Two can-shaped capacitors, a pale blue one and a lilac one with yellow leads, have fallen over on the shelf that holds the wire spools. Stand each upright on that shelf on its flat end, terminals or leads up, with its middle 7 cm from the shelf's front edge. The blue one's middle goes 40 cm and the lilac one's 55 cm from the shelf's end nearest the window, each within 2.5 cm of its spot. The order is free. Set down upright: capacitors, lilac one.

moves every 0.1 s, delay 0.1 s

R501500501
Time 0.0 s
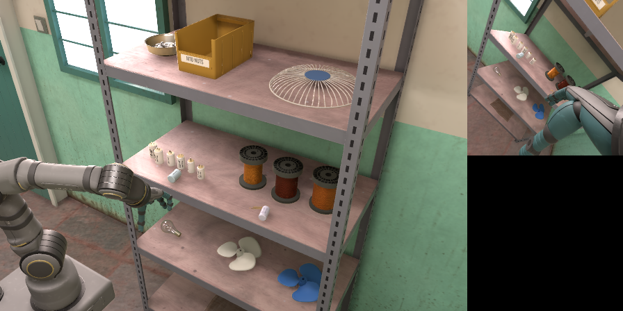C535 R452685445500600500553500585081t513490603i518589604m503590605e365649435

R505502504t500506501i500494501m500494500
R512505509500501500500t500511501i500489501m500488500
R524511519500504502500t500511501i500488501m500488500
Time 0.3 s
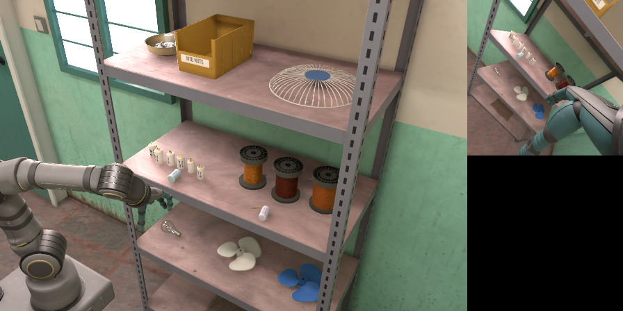C535 R452685445500600500553500585081t513493604i518585605m503587605e366649435

R538517530500508504500t500512500i500489500m500488500
R548522539500513506500i500494500
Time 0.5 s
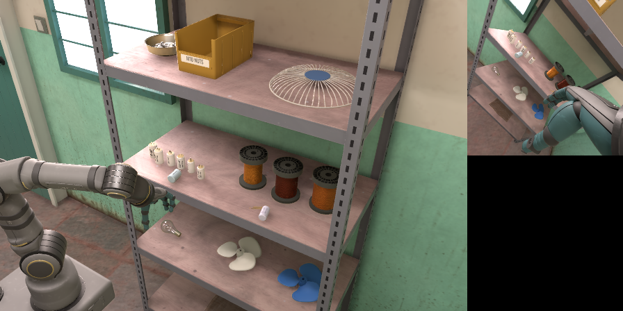C535 R456687448499600500555501583065t513500605i518577606m503578605e370648436

R554524544500518507500t500510500i500494500m500497500
R554523544499521507500t500502500i500499500m500498500
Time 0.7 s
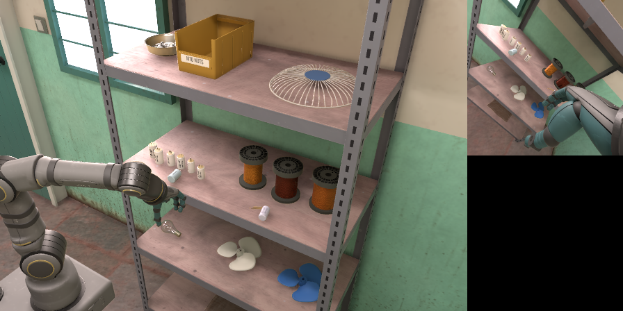C535 R464691455495600500561503579055t513505604i518573606m503573605e377648438

R552522543499524507500t500503500i500499500
R550520540499525506500t501515498i500491499m500493499
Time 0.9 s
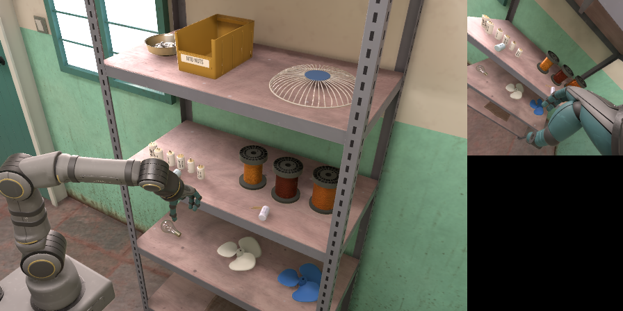C535 R473695462490600500570507571051t513508605i518572606m503573605e385648440

R547520539498525504500t500502500i500498500m500497500
R546518537498525503500t500508500i500495500m500496500
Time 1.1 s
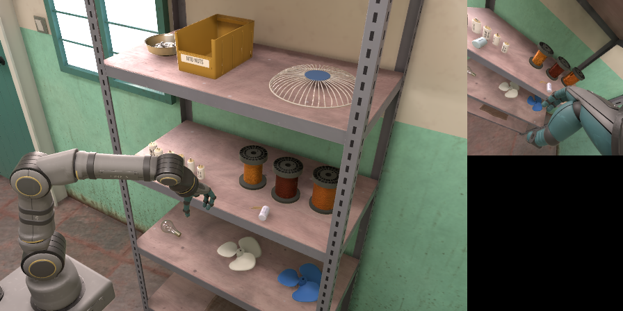C535 R481698468486599501580510560042t513515604i518568605m503570605e393650443

R544518536497525501500t499494500i500502500m500500501
R544517536497526500500t500495500
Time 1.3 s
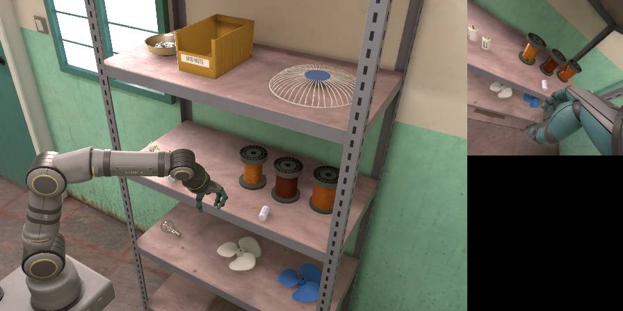C535 R489701474484599502587513548040t513515604i518567605m503568605e399652447

R542517535497526498500i500502500m500501500
R541517535497526496500
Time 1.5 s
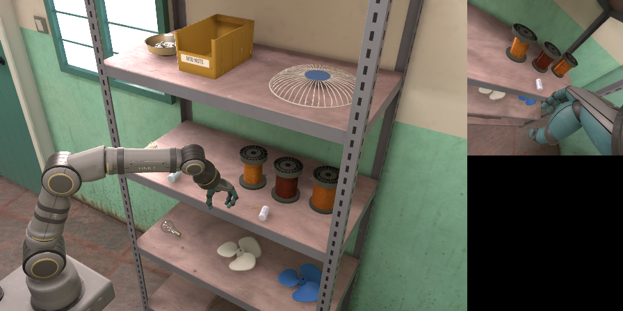C535 R496704480484599502593514534044t513512604i518568605m503569606e405655451

R540517533497525495500
R540516532497525493500
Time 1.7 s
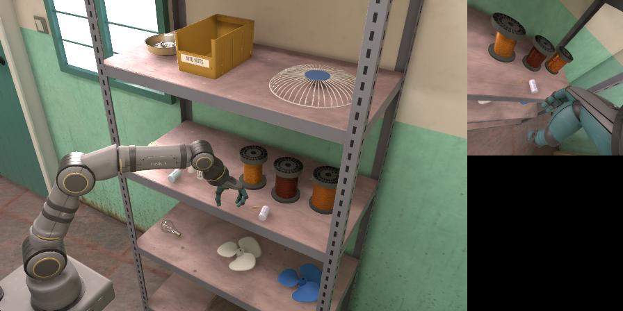C535 R503707486486599503597513520046t513510604i518569605m503569605e410659456

R539516531498525491500
R537517531498524489500
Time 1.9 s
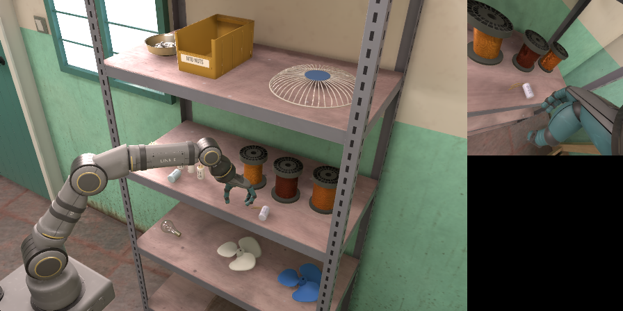C535 R510710491490599503599510506047t513510604i518569605m503569605e415665462

R536518530499523488500
R534520529500522487500
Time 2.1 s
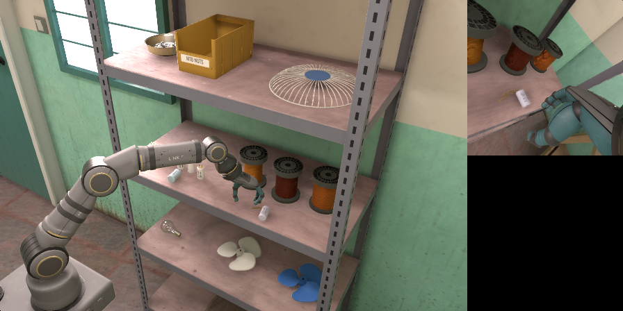C535 R516713496496600502600504491047t513510604i518569605m503569605e419672468

R534523528501521486500
R527524524501516488500
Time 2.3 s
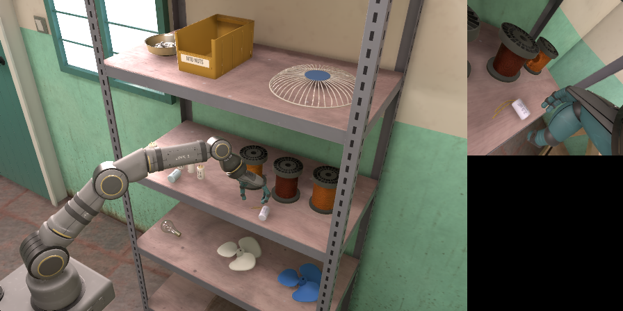C535 R522716501504600502598497479047t513510604i518569605m503569605e424680472

R519522517501510491500
R510515508
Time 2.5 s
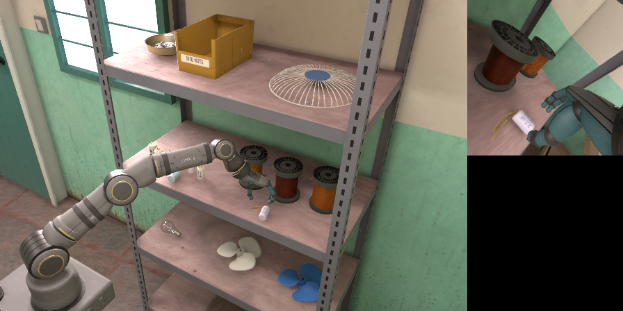C535 R527720505511599502595490469047t513510604i518569605m503569605e427689474

R504507503
R501502501500501499500
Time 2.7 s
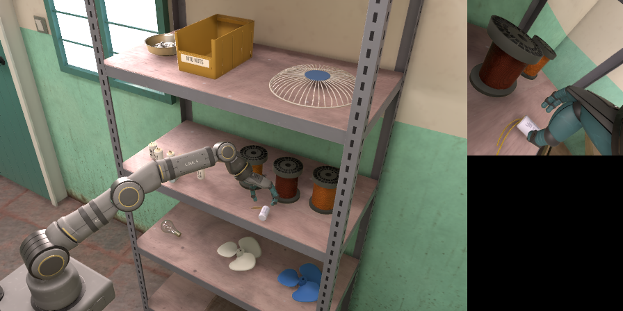C535 R529723506513599502594488467047t513510604i518569605m503569605e428691474

hold
hold
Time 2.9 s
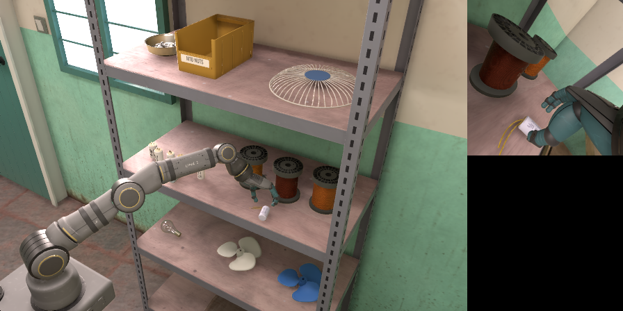C535 R529723506514599502594488467047t513510604i518569605m503569605e428691475

hold
hold
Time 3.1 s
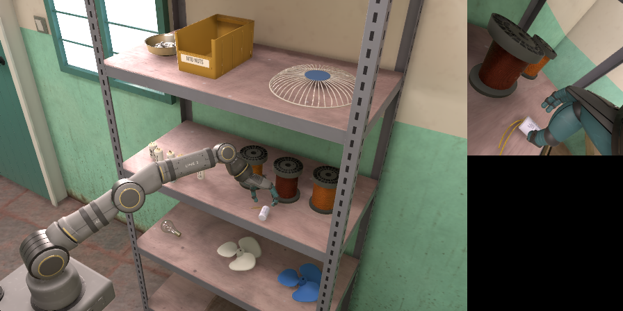C535 R529723506514599502593487467047t513510604i518569605m503569605e428691475

hold
hold
R500499499
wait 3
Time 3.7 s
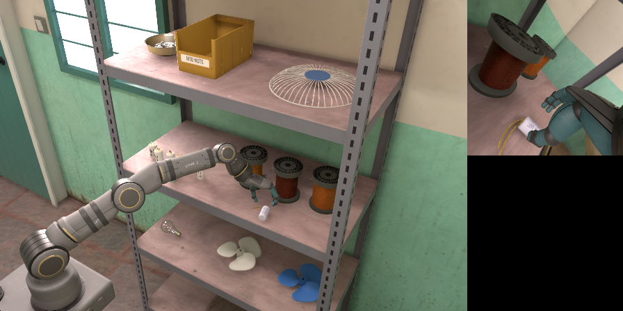C535 R529723506514599502593488467047t513510604i518569605m503569605e428691475

R501505499
R501512499
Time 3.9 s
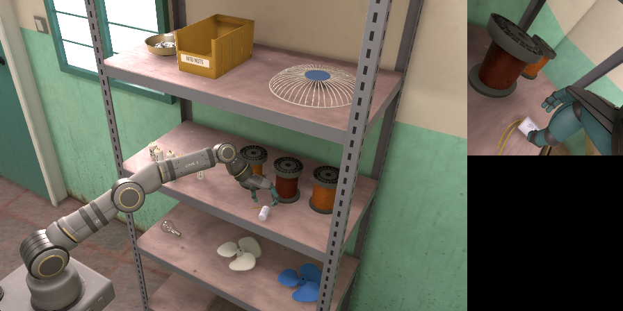C535 R529723506514599502593488467047t513510604i518569605m503569605e428691475

R502521498
R502526498
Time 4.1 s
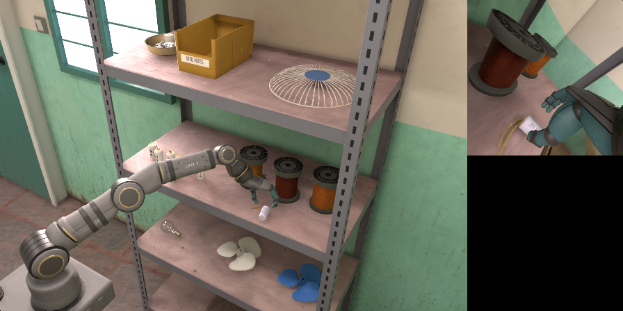C535 R529726506514599502593488467047t513510604i518569605m503569605e427691475

R502523498
R501516500
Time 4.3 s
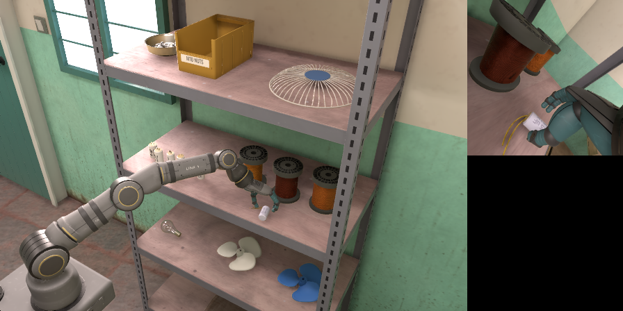C535 R529731505514599502593488466047t513510604i518569605m503569605e427691476

R500508500
hold
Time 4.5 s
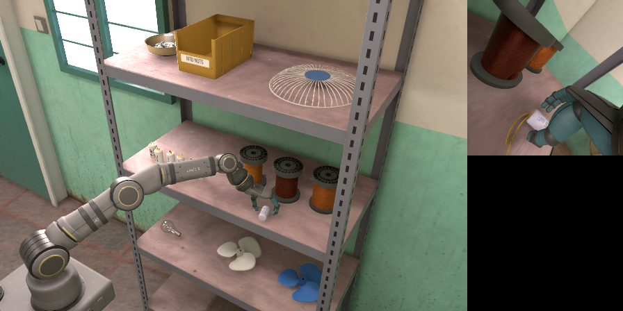C535 R529733505514599502593488467047t513510604i518569605m503569605e427691476

hold
hold
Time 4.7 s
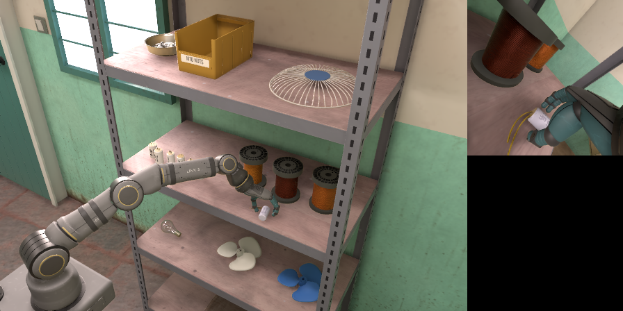C535 R529733505514599502593487467047t513510604i518569605m503569605e427691476

R500500500t500504500i500497500m500497500
R500501500t500509500i500492500m500491500
Rt500513500i500488500m500488500
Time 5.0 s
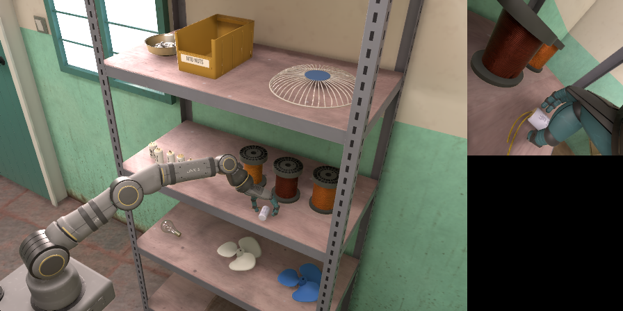C535 R529733505514599502593487467041t513513604i518566605m503566605e427691476

Rt500511500i500488500m500488500
Rt500501500i500498500m500499500
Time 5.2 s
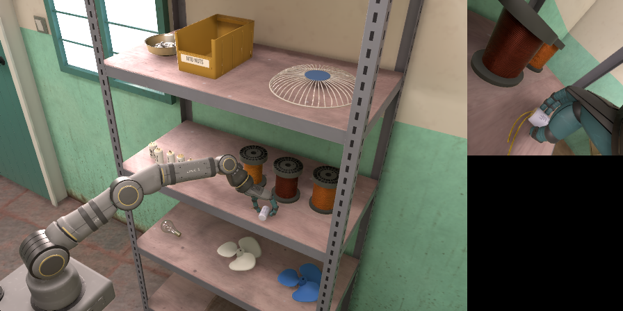C535 R529733505514599502593487467025t513521604i518558606m503558605e427691476

Rt500507499i500495499m500498499
Rt501515496i500491497m500496498
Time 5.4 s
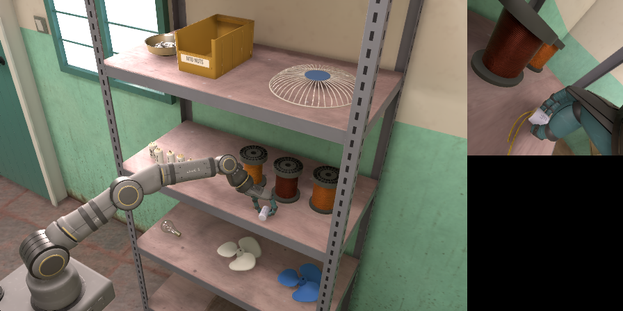C535 R529733505514599502593487467026t513520604i518558606m503559605e427691476

Rt502521494i499486496m500492498
Rt502518494m500493498
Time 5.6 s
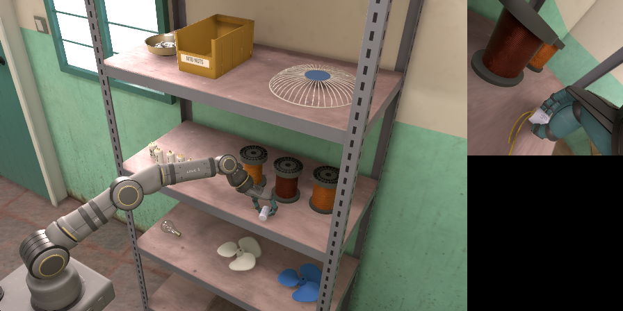C535 R529733505514599502593488467022t513523604i518557605m503557605e427691476

Rt502519494i499486496m500492498
hold
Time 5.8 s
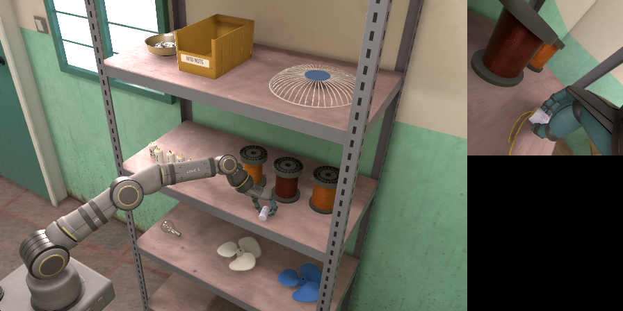C535 R529733505514599502593488467021t513523604i517557605m503557605e427691476

hold
hold
R500495500
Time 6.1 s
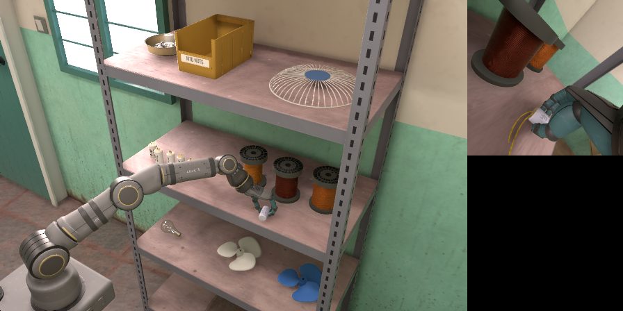C535 R529733505514599502593488467021t513523604i517556605m503556605e427691476

R499491501501500500500
R497485503506502497500
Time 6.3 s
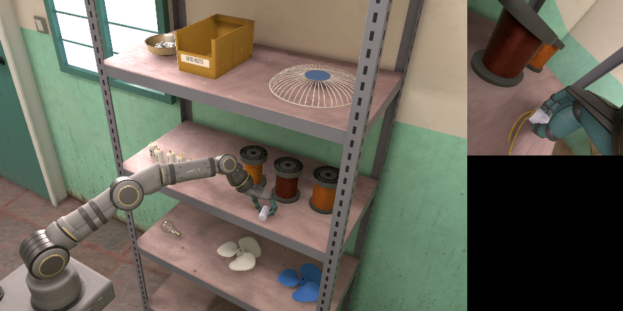C535 R529732505514599502593488466021t513523604i517556605m503556605e427691476

R494482505512504495500
R492483505518505492500
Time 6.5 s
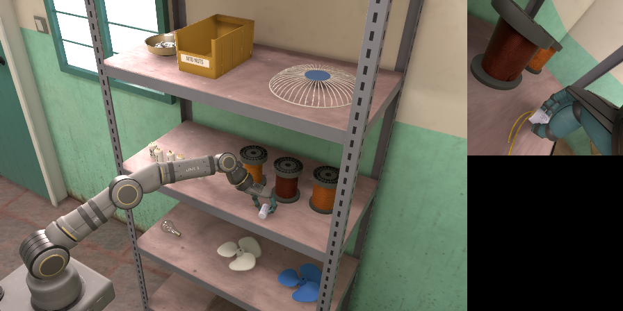C535 R529730506516598507592487464021t513523604i517556605m503556605e425687477

R491487504521506490500
R492491503522507489500
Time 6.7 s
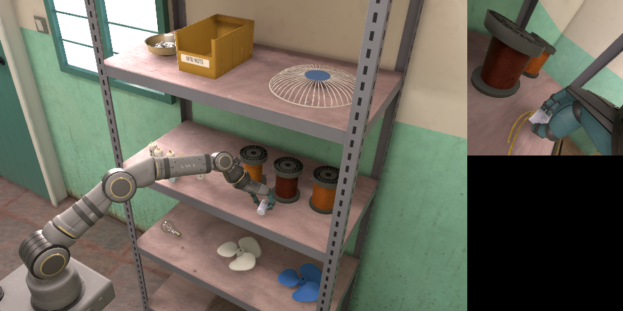C535 R528727507522596518591487460021t513523604i517556605m503556605e420681477

R492494504522507489500
R492496504522506489500
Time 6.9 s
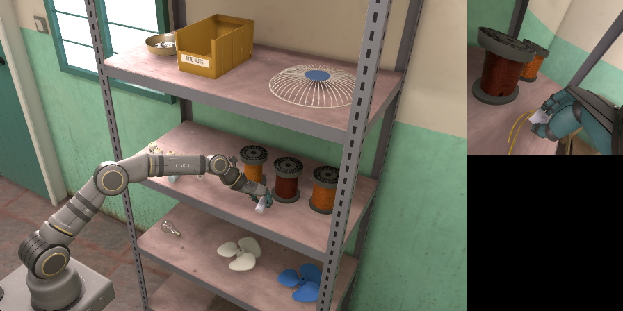C535 R526726508529591529588486454021t513523604i517556605m503556605e416676477

R492497504521506488500
R492497503521505488500
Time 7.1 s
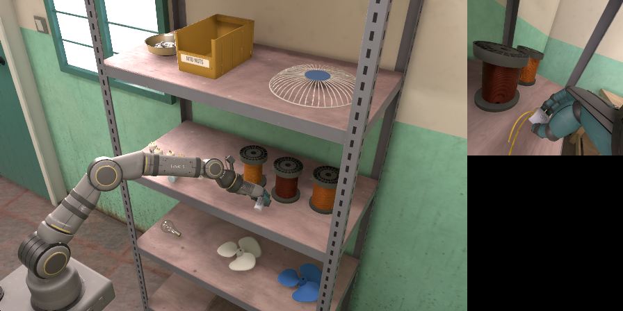C535 R525725509536585539585486450021t513523604i517556605m503556605e412673478

R492498504521505488500
R493499504522505488500
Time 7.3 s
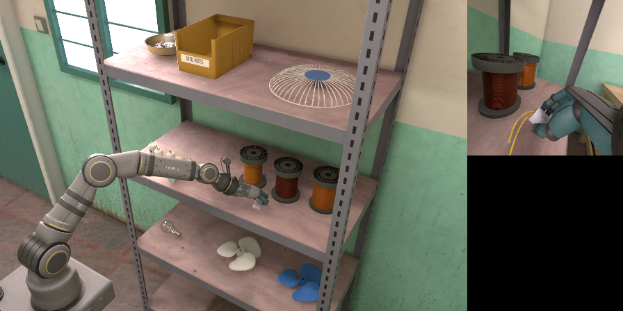C535 R524725510543577547583487446021t513523604i517556605m503556605e409672480

R492500504522504488500
R492500504522504487500
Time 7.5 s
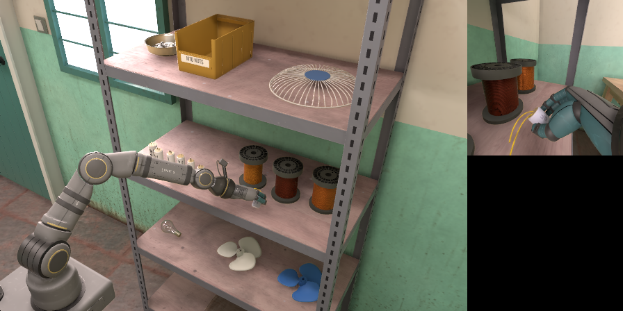C535 R523724512550567555580488442021t513523604i517556605m503556605e406673483

R492500504521503487500
R492501505521503487500
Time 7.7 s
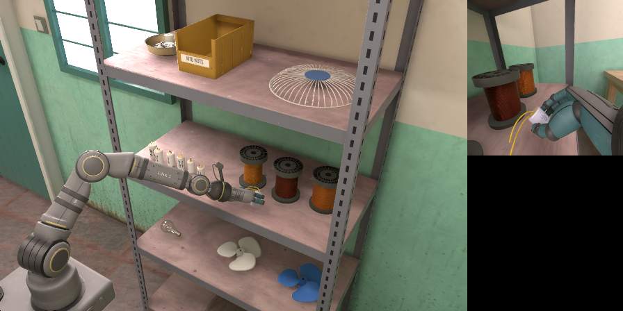C535 R522724512555555562579490439021t513523604i517556605m503556605e403674486

R492501505521502487500
R492502504522501486500
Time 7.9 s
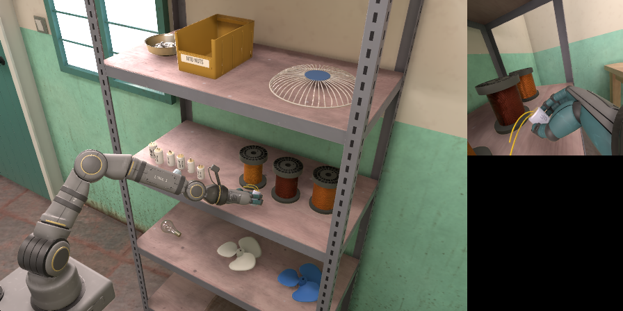C535 R521724513560543567577492437021t513523604i517556605m503556605e401677489

R492502504522500486500
R491504504522499487500e497521514
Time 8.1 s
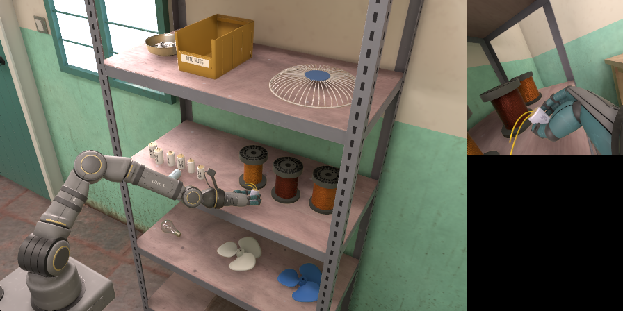C535 R519724514563529572576493436021t513523604i517556605m503556605e399680492

R491506505522498487500e499521512
R490509505522497488500e502522511
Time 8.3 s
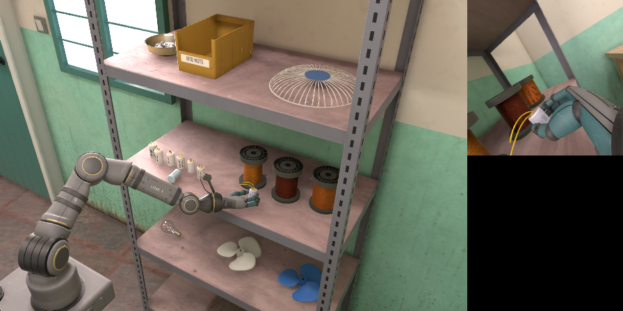C535 R518724515564515575576496436021t513523604i517556605m503556605e399683494

R491511505520497489500
R493512503514498492500t501519494i500487496
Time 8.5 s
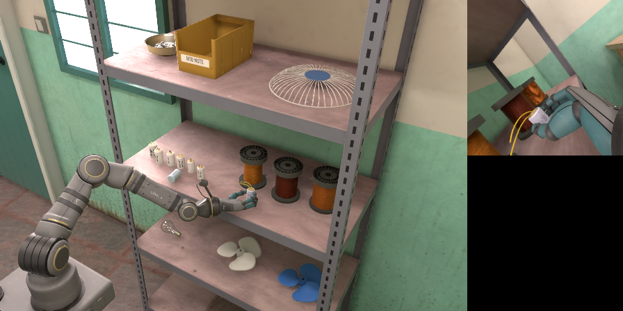C535 R516725516563501577577498437021t513523604i517556605m503556605e400687496

R496511502508499496500
R498507501503499498500
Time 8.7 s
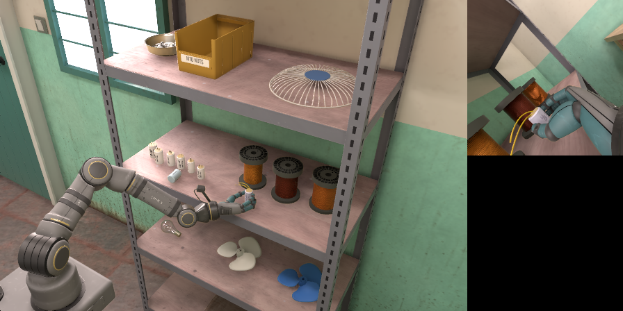C535 R515727517563494578578500437021t513523604i518556605m503557605e400689497

hold
hold
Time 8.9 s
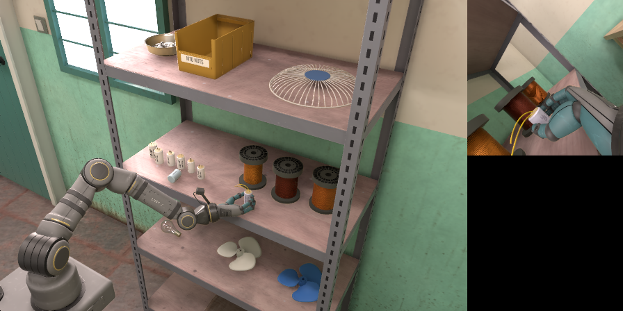C535 R515728517562493578578500438021t512523604i518556605m503557605e401690497

hold
R500500500
R500502500
R500505500
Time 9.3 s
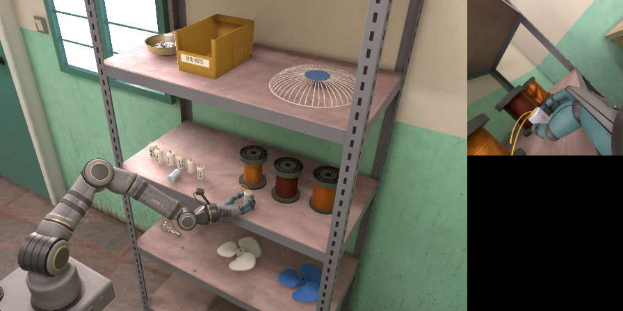C535 R515728517562493578578500438021t512523604i518556605m503557605e401690497

R501507500
R501507500
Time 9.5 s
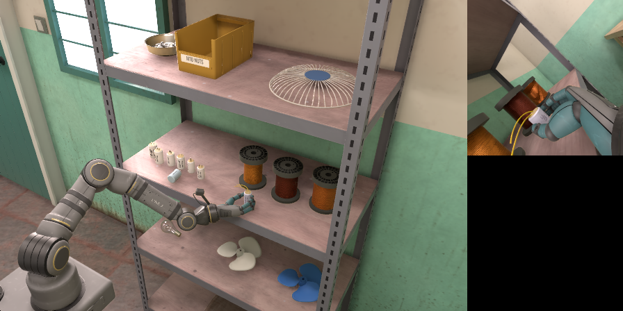C535 R515729517562493578578500438021t512523604i518556605m503557605e401691497

R500507500
R500507500
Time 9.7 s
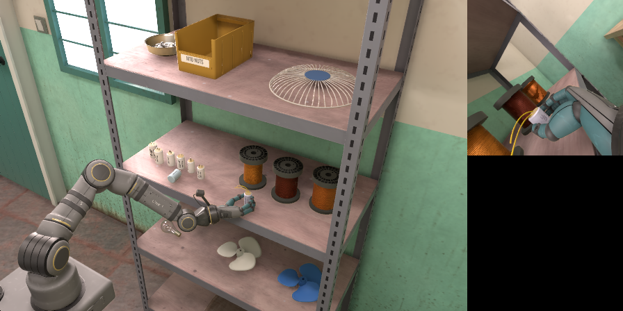C535 R515730517562493578578499438021t513523604i518556605m503557605e401692497

R500508500
R501499500
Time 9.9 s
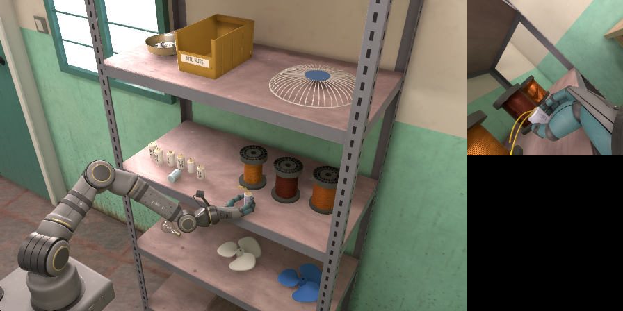C535 R515730517562493578578499438021t514522604i518556605m503556605e402692497

hold
hold
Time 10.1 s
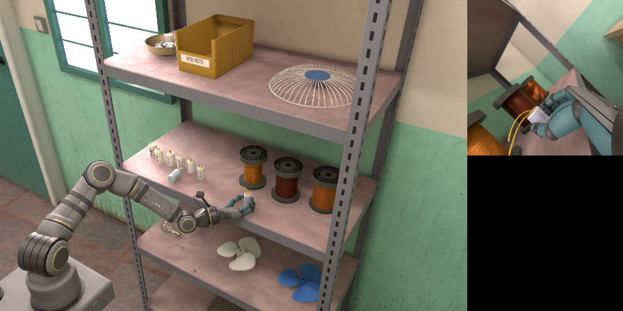C535 R515730517562493578578499438021t514522604i518556605m503556605e402692497

hold
hold
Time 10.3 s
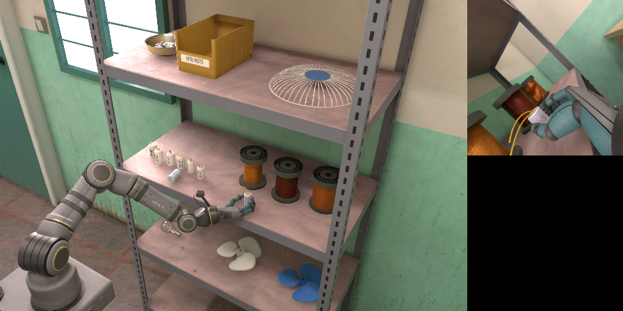C535 R515730517562493578578500438021t513522604i518556605m503556605e402691497

hold
R499500499t500512497i500493498m501495498
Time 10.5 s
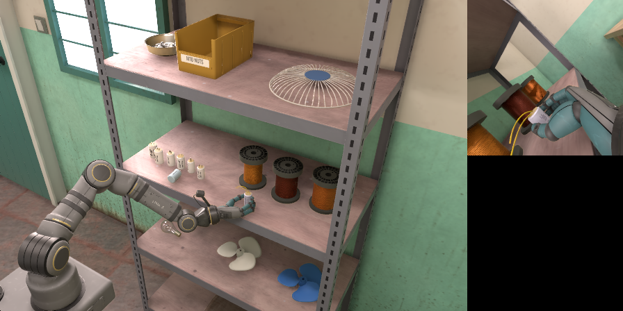C535 R515730517562493578578500438021t513522604i518556605m503557605e402691497

R499500498t500502500i500499500m500499500
Rt500499500i500501500m500501500
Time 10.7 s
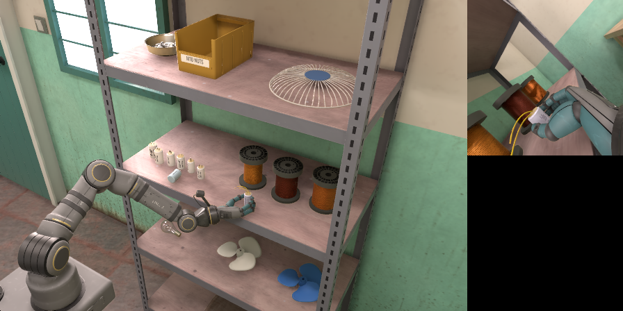C535 R515730517562493578578500438022t513522605i518556605m503557605e401691497

Rt500499500i500502500m500502500
Rt500499500i500502500m500502500
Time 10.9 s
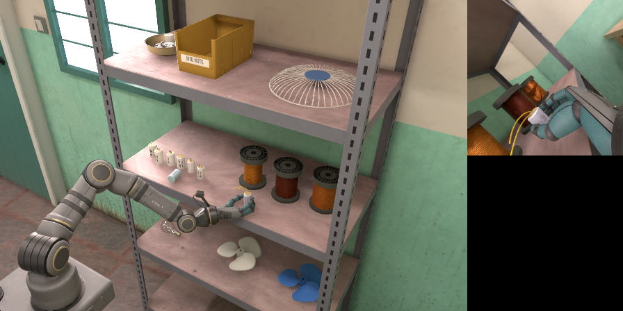C535 R515730517562493578578500438025t513520605i518558605m503558606e401691497

Rt500498500i500503500m500503500
Rt500493500i500507500m500507500
